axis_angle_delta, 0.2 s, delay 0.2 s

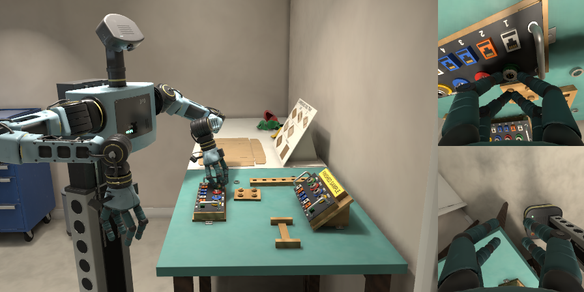R 364 -390 111, 0 0 -100, -99 11 0, 38, tips 18 -27 131, 19 27 131, -19 26 131, -19 -26 131. L 367 165 60, 33 3 -94, -8 100 0, 20, tips 19 17 131, 19 -20 131, -19 -5 131, -19 7 131. Base. Camera 951 -1045 561, -42 87 -26, 90 43 -3

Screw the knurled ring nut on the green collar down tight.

right position: 0.0 0.0 0.0; gripper: 3.8; index: 0.0 0.1 0.0; middle: 0.0 0.0 0.0; ring: 0.0 0.0 0.0
left position: 0.0 -0.2 0.0; rotation: 0.00 0.00 -1.00 7.0; gripper: 0.0; thumb: 0.0 -2.3 -1.2; index: 0.0 3.5 -1.8; middle: 0.0 3.2 -2.4; ring: 0.0 -3.2 -2.4
base: 0.0 0.0 0.0
